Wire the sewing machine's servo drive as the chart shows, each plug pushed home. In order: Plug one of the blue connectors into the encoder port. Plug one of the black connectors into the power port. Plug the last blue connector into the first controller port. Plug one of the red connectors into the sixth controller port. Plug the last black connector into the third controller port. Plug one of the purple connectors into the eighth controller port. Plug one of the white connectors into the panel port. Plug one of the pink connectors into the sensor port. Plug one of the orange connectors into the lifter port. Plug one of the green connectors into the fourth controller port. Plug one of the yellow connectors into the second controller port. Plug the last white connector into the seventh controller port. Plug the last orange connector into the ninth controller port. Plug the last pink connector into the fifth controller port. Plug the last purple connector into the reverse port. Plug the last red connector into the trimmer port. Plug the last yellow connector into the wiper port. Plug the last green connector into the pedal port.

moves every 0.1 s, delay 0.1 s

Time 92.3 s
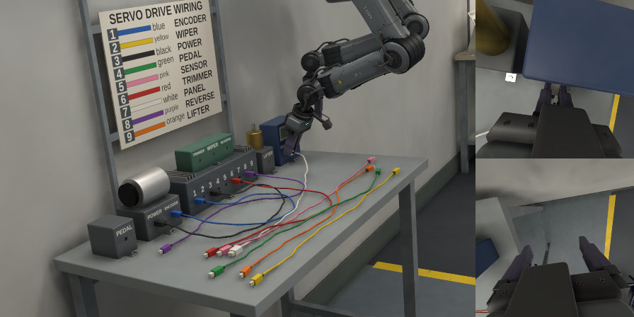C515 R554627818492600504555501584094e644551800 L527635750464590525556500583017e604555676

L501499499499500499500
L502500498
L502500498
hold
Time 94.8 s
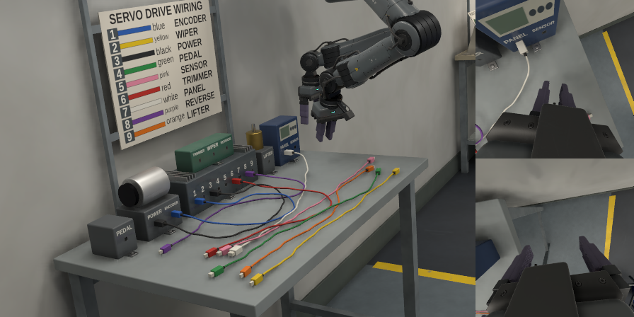C515 R553627819492600504555501584094e644551800 L556625739486591539594501533023e606540646

L522500493501519499500
L521501493500518500500
L522502494500518500500
L522502493500518500500
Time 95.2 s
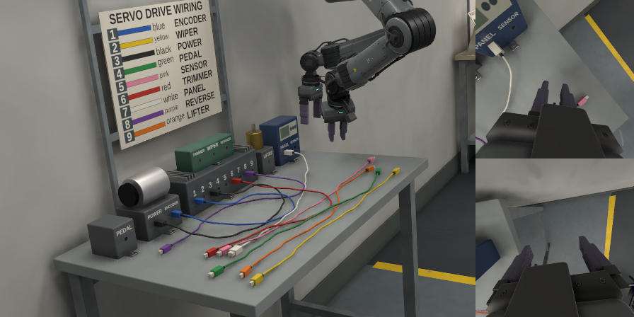C515 R553627819492600504555501584094e644551800 L566625737498591542600500505026e600538639

L522503492500518500500
L523505492500519499500
L524507492500519499500
L523509491500518500500
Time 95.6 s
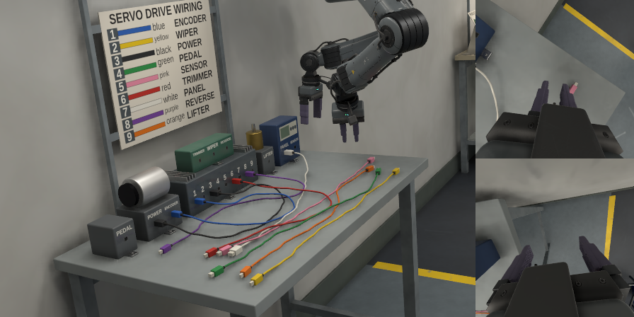C515 R553627819492600504555501584094e644551800 L576627734510591541597500476026e595537634

L523511491500517500500
L520513492500514500500
L515513494500511500500
L512511495500507499500
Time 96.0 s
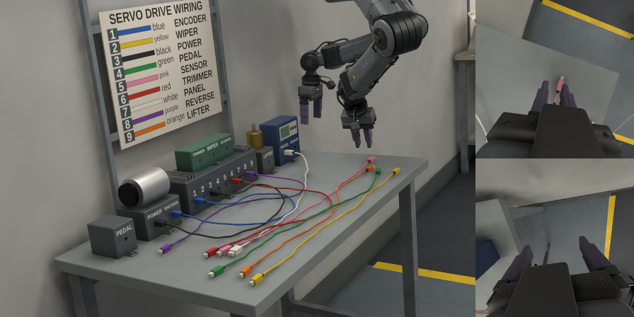C515 R553627819492600504555501584094e644551800 L586632731519591537589500454026e591538633

L507509497500504500500
L504506498
L502503499
L501501500
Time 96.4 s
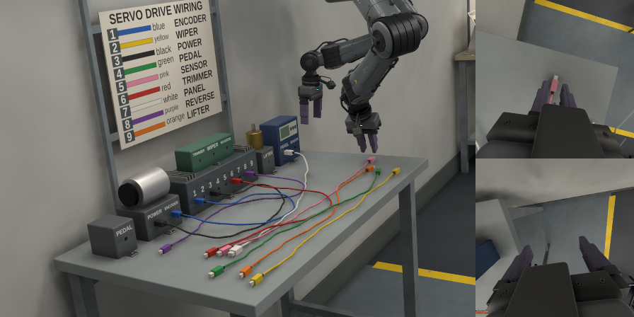C515 R553627819492600504555501584094e644551800 L589635730521591536586500449026e591539634

hold
hold
L500505500500502500500
L500510501500503500500
L500513501500503499500
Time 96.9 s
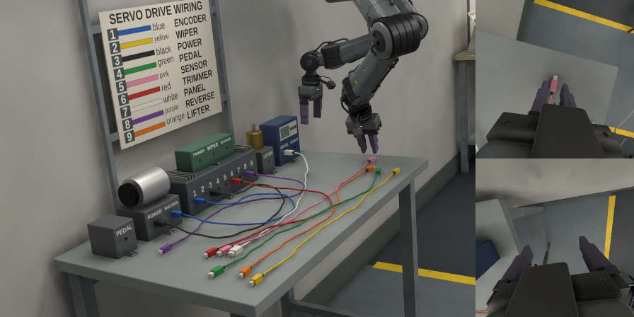C515 R553627819492600504555501584094e644551800 L589637730522591536585500448026e590539634

L500515500500503499500
L499512499
L500508500
hold
